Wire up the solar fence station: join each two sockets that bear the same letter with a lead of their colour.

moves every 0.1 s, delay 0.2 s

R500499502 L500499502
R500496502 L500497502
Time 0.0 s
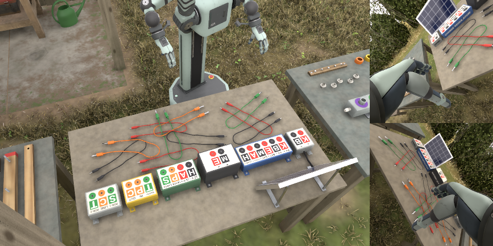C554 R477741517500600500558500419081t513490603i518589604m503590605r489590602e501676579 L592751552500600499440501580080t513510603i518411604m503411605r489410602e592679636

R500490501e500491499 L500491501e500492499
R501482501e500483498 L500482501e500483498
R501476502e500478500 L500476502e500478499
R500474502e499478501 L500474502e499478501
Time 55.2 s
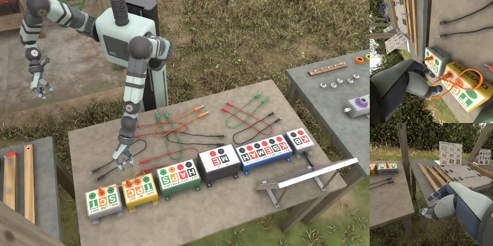C554 R336762470556578471454501411014t512521605i513558605m505536563r491534556e349672517 L438773389538581454589481541014t513480604i513442605m505464561r491466555e460675464

R527514458499498497500 L513484520511488509500
R527513458499499497500 L514485520511488509500
R527513459498499498500e517520478 L516486520510488509500
R526513460498498498500e509520482 L517486520510488510500
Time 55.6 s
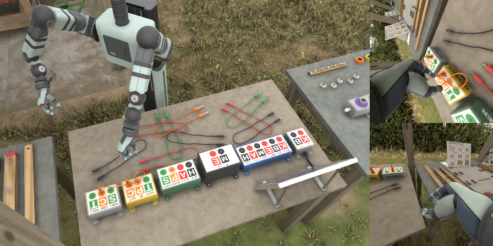C554 R348768451560575472457501410014t512521605i513558605m505536563r491534556e355680507 L443766397533591475583485554014t513480604i513442605m506463562r491466555e469669469

R525513462499498498500e501518487 L516487520510488511500
R520510467499499498500 L516487520509488511500
R515507476499499498500 L517488521509488511500
R508503488 L518489521508488511500
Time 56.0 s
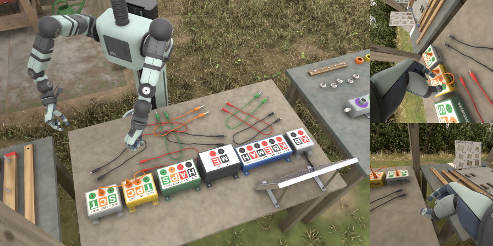C554 R359773433564572472459500409014t512521605i513558605m505536563r491534556e358687501 L450761406521598494574488566014t513480604i513442605m506463562r491466555e481665475

R503501497 L518489521508489512500
L518489521508489512500
L519490521508489513500e506494517
L520491521507488513500e484487514
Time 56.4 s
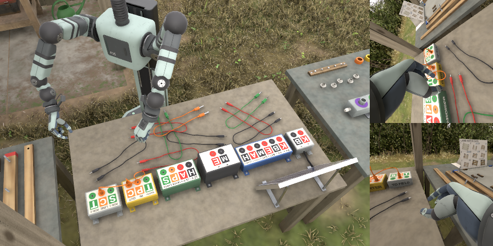C554 R362775428565571472460500408014t512521605i513558605m505536563r491534556e358689499 L457756415503600509564492577014t513480604i513442605m506463562r491466555e495664483

L520490521506489513500e480488510
L520490521505489513500e487493506
L521491521505489514500e494497504
L522491522505489515500e500499502
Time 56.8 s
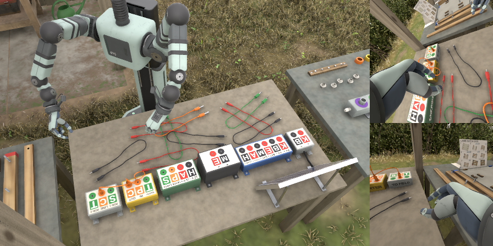C554 R362775428565571472460500408014t512521605i513558605m505536563r491534556e358689499 L465752424481597517551495586014t513480604i513442605m506463562r491466555e489659489

L522492522504489515500e505501500
L521493521503490514500e508502499
L519494519503491513500e510504499
L511496512502494508500e507503499
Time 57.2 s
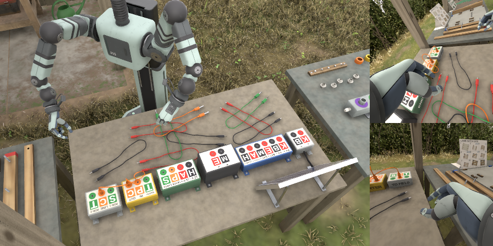C554 R362775428565571472460500408014t512521605i513558605m505536563r491534556e358689499 L474749433458589518537499593014t513480604i513442605m506463562r491466555e491659490

L503498505e502501499
hold
hold
hold
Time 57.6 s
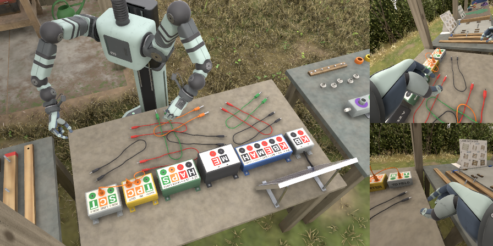C554 R362775428565571472460500408014t512521605i513558605m505536563r491534556e358689499 L478748437448584516530500595014t513480604i513442605m506463562r491466555e493660490

hold
R499499502 L499500503
R498499502
hold
